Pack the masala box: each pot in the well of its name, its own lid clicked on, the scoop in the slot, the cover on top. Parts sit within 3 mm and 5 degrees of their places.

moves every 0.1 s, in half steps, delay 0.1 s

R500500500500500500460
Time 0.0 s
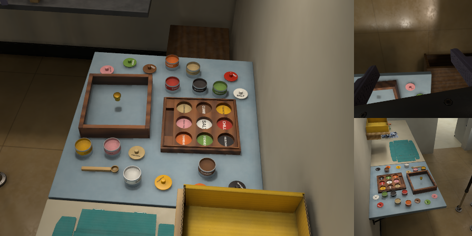C550 R360689537500600501487499599110e280651573

R510500487500498500500
R522500466498496501500
R538500443498494501500e567490507
R551500427500492500500e596498509
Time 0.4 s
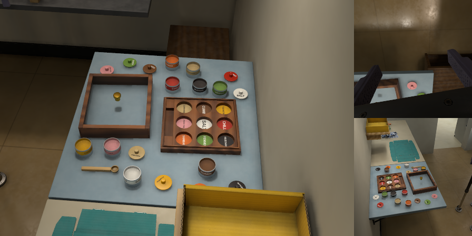C550 R364689532500600500485500599095e284649573

R557500417500492500500e617504507
R559500412500492500500e615488492
R559500412500490500500e615490483
R559500412499490498500e614494475
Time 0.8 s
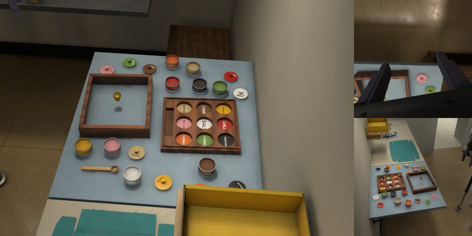C550 R376689514499600501478499598070e307647573

R559502412499492498500e616504470
R560502414500492500500e612500461
R559500412500490500500e604498453
R559500412499490498500e603508447
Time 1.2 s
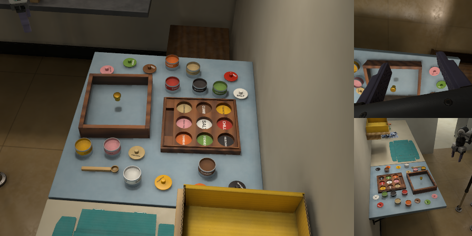C550 R389689495499600501472499596070e332647566

R559500412499492498500e597508441
R560500414500492500500e582494435
R560500414500490500500e576492429
R560500414499490498500e579514427
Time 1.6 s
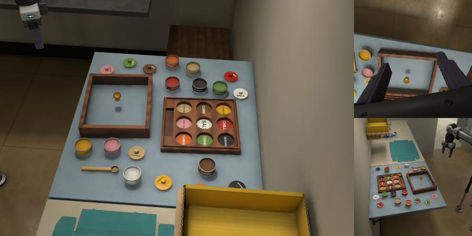C550 R402689476499600501465499594070e353647553

R560500414499492498500e575518423
R560502414499492498500
R560508414499490498500
R558516415499490498500
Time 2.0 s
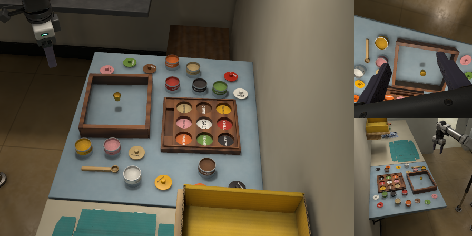C550 R415689457500600500459500591070e369648535

R555536423500492500500
R549558432500492500500
R540576443499490498500
R532588455499490498500
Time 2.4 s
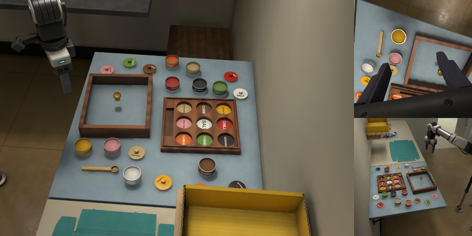C550 R426698440499600500452499588070e379652518

R525596467499492498500
R519600474499492498500
R513602481499490498500
R510604487500490500500
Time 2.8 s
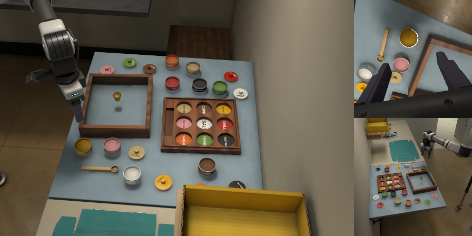C550 R431719433500600500446500584070e384662510

R507604492500492500500
R504602494499492498500
R500586496499492498500
R499562498500494500500
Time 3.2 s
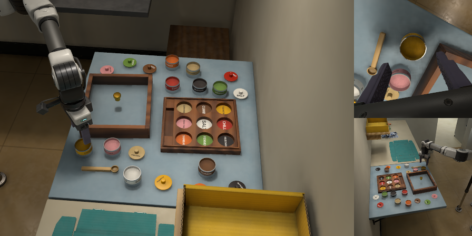C550 R432741431500600500441500580070e387673509

R500536500
hold
R500502500
hold
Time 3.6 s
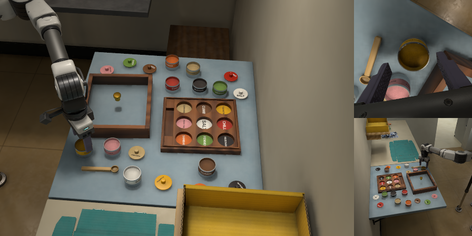C550 R432748431500600500439500579070e387677508

hold
R500510500
R501524502
R501534502
R500538500
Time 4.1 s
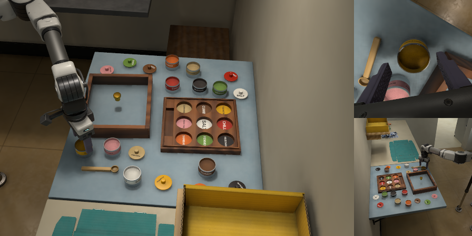C550 R432750431500600500439500579070e387678508

R499528498
R500512500
hold
hold
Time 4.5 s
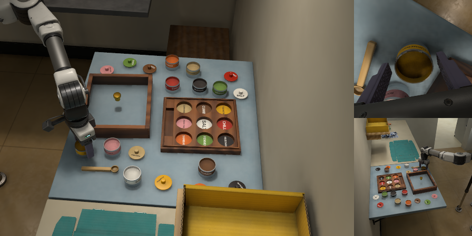C550 R432756431500600500439500579070e388681507

R500500500498500501471
hold
hold
hold
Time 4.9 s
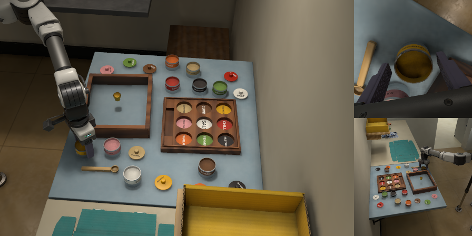C550 R432756431500600500439500579070e387682508

hold
hold
hold
R501484502
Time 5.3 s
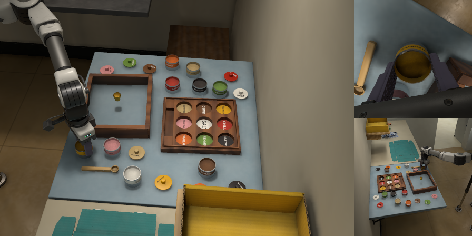C550 R432756431500600500439500579050e387682508

R502458504
R506432519
R513414538
R519418562
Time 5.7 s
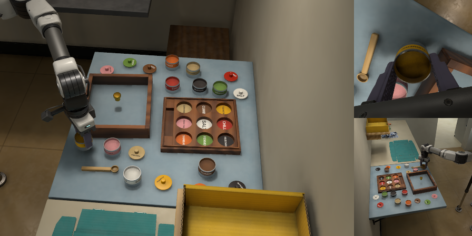C550 R433746434500600500439500579050e387677510

R525436581
R530460596
R533478603
R534490605
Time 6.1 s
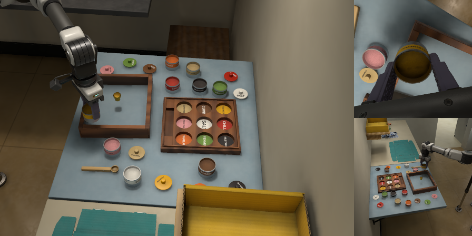C550 R439734452500600499439500579050e383670521

R534498605
R534502605
R534504605
R531510604
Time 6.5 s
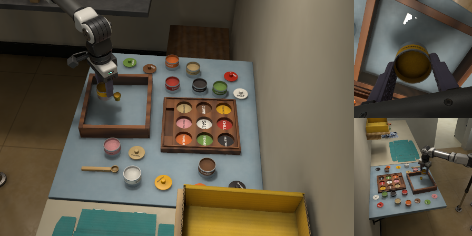C550 R446733475499600499439500579050e378671532

R531520602
R525528581
R517534552
R509526525
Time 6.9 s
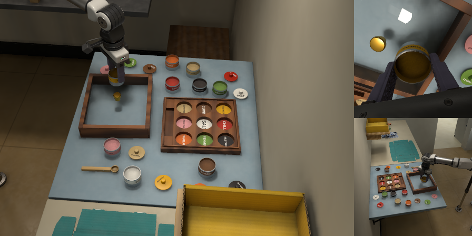C550 R452738494499600499439500579050e374674539

R503512507
hold
hold
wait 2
B503499500
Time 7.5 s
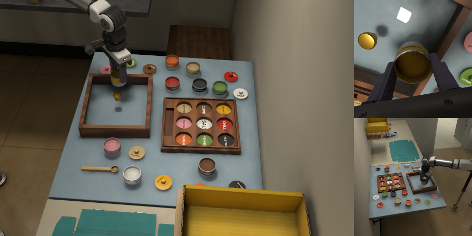C550 R453740496499600500439500579050e374676540

B510496500
B520493500
B530489500
B539486499
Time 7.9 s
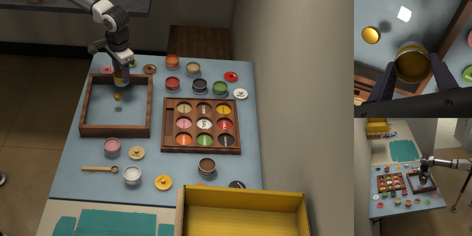C550 R457740495500600500439500579050e378676539

B546483499
B552481500
B558479500
B562478499
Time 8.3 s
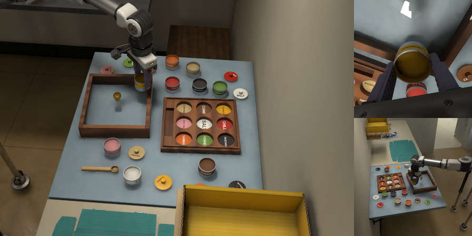C550 R477740490499600500439500580050e398676534

B564477499
B564477500
B562477500
B559478499
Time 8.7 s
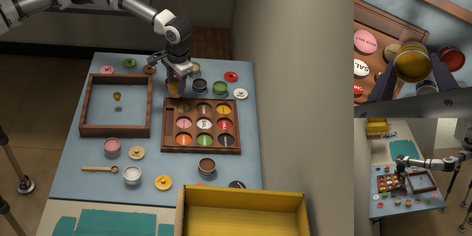C550 R505740484499600500439500580050e427676528

B555480499
B550482500
B543485500
B535487500
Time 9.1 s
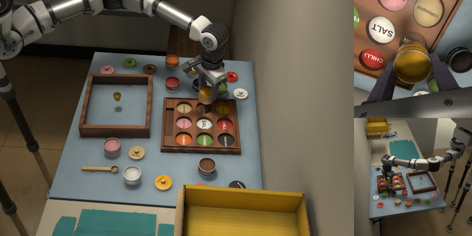C550 R531741478499600500440500580050e452676522

B526491500
B516494500
hold
hold
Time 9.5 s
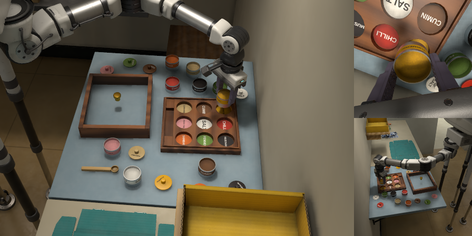C550 R543741475499600500440500580050e465676519

hold
hold
hold
hold
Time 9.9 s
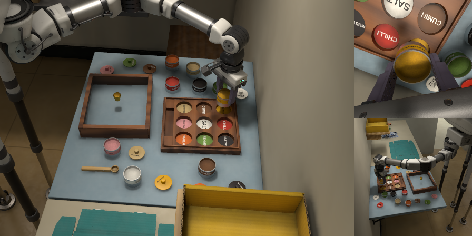C550 R543740475499600500440500580050e465676519

hold
R505522511
R507544521
R506552517
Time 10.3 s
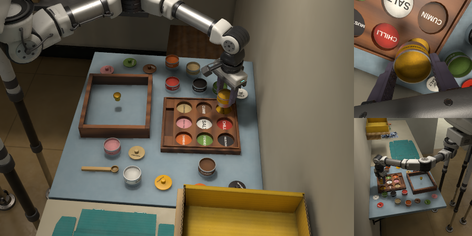C550 R543742476499600500440500580050e465677519

R502546505
R500538500
R500530500
R500516500
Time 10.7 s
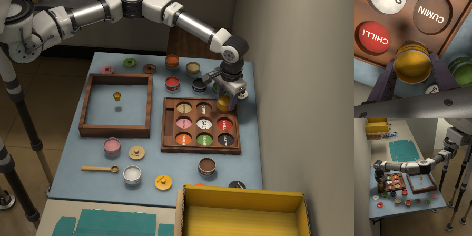C550 R544752478499600500440500580050e465682519

hold
hold
R500502500500500500520
hold
hold
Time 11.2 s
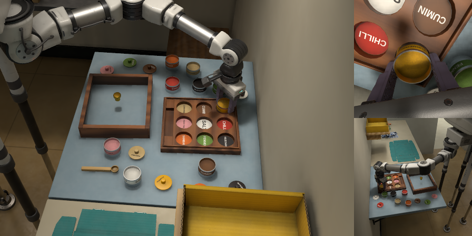C550 R544754478499600500440499580050e465683519

hold
hold
hold
R502488499
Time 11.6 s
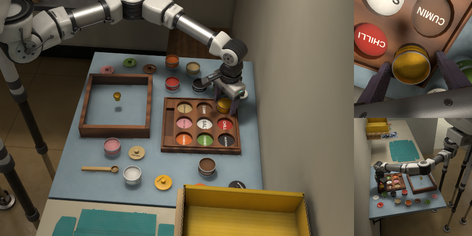C550 R544754478499600500440499580070e465683519

R502464499499500498500
R500444520499502498500
R495442553500504500500
R495462581500508500500
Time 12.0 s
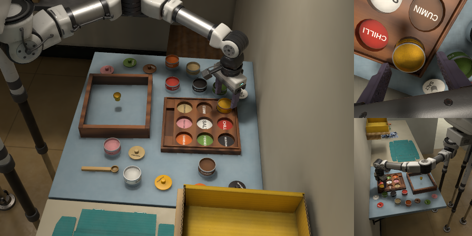C550 R544746481500600500441500580070e464679521

R494496595500510500500
R493524582500510500500
R495540548500508500500
R499534518500506500500
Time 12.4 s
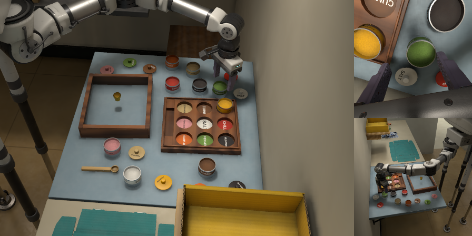C550 R543746499500600500446500584070e458678528

R500516504
hold
R500500500
hold
R498508501
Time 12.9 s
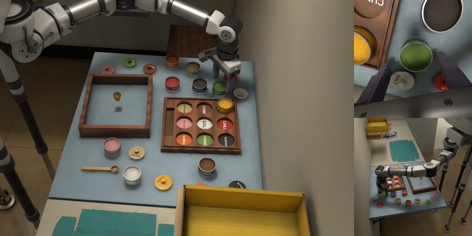C550 R543749500500600500448500585070e458681529

R494520505
R493530508
R497532503
R500524500
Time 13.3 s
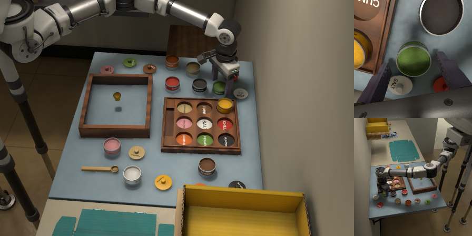C550 R542753501500600500448500585070e457682530

hold
R500502500
hold
hold
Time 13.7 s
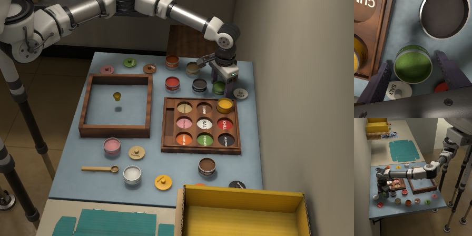C550 R542756501500600500448500585070e457684530

R500500500500500500471
hold
hold
hold
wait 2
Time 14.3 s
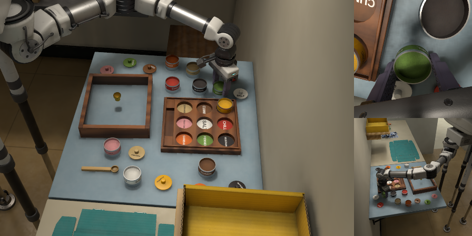C550 R542756501500600500448500585051e457684530

R499486498
R498462496
R494440481
R489426457
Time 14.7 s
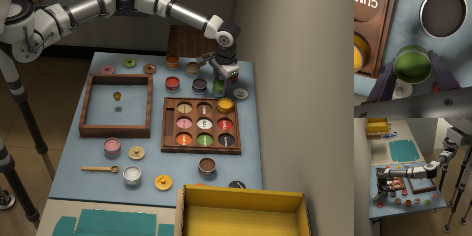C550 R542753500500600500448500585051e457682530

R482436431
R478460411
R475484400
R473494396
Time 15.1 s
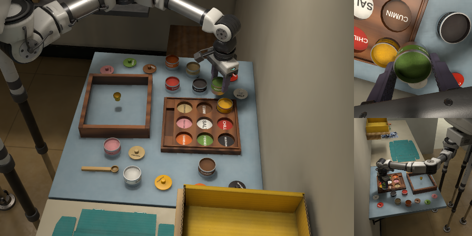C550 R538740487500600500448500585051e458675528

R473498396
R473500396
R473504396
R474506398
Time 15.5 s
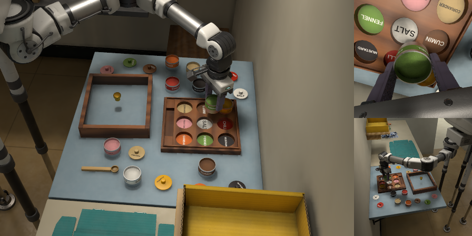C550 R532739464500600500448500585051e463673522

R477510414
R483514437
R491512465
R496506486
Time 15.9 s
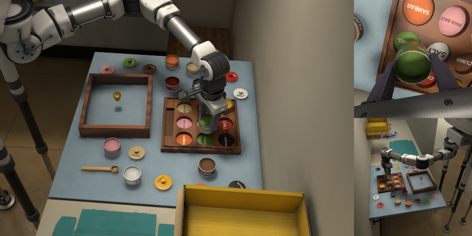C550 R527742446500600500448500585051e468674513

hold
hold
R502514499
R504530498
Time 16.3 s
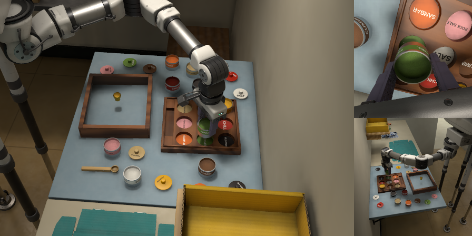C550 R527742444500600500448500585051e469674512

R502540499
R500544500
R500538500
R500530500
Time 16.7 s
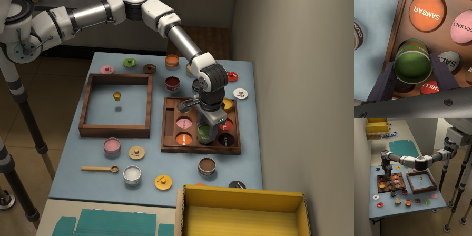C550 R527750444500600500448500585051e469678512

R500516500
hold
hold
R500502500500500500519
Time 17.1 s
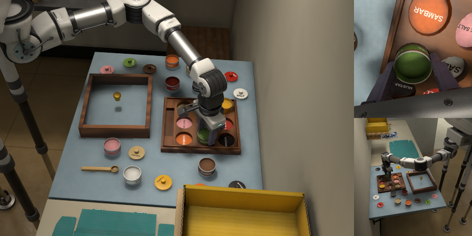C550 R527754444500600500448500585051e470680511

hold
hold
hold
hold
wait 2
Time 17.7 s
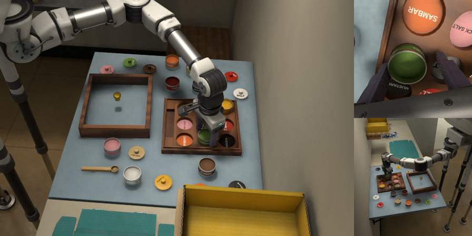C550 R527754444500600500448500585069e469680512

hold
R501490497
R501470497
R501454482
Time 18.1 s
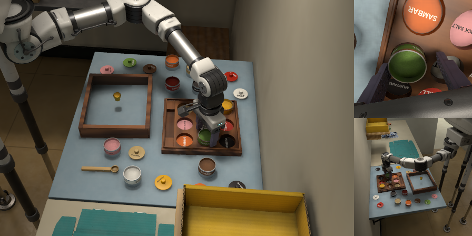C550 R527753444500600500448500585070e470680512

R500452461
R502466436
R502484416
R501500410
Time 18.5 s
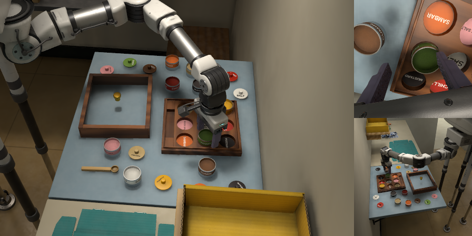C550 R528744434500600500448500585070e472676506

R500512412
R501520429
R499524454500500500500
R499520478
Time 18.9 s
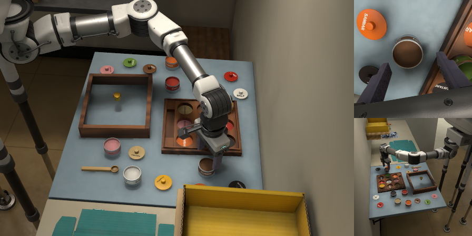C550 R528747417500600500448500585070e477678492

R501512493
hold
hold
hold
R499512503
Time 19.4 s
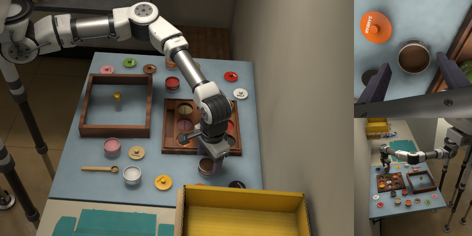C550 R528749415500600500448500585070e477679489

R500524504
R499532503
R498528501
R500518500
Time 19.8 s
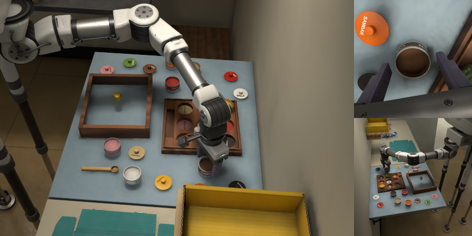C550 R528754416500600500448500585070e477681489

hold
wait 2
R500500500500500500472
hold
hold
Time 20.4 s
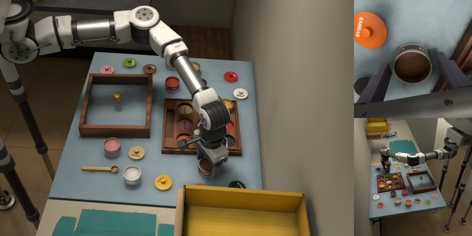C550 R528756416500600500448500585070e478683489

hold
hold
hold
R499486503
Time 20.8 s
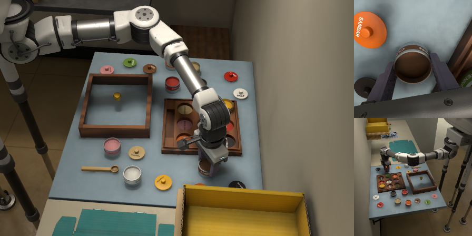C550 R528756416500600500448500585051e478683489

R500460504
R502436523
R501426550
R499436577
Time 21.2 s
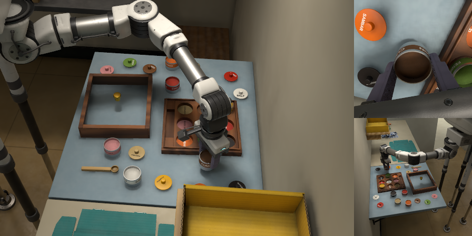C550 R528746419500600500448500585051e477678492

R499462597
R498486608
R500496612
R500500612
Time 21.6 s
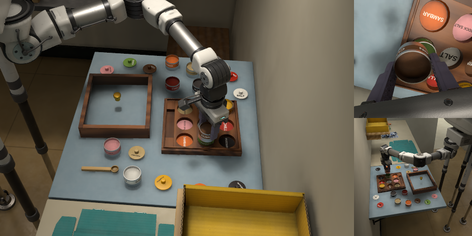C550 R527739440500600500448500585051e471673507

R500500612
R502502611
R501506609
R499512595
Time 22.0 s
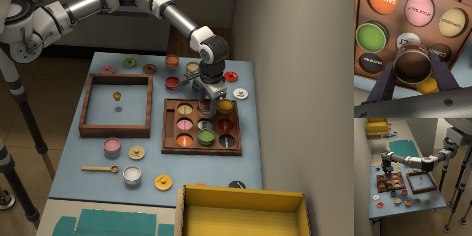C550 R528740465500600500448500585051e462673523

R500514568
R500512539
hold
R499502503
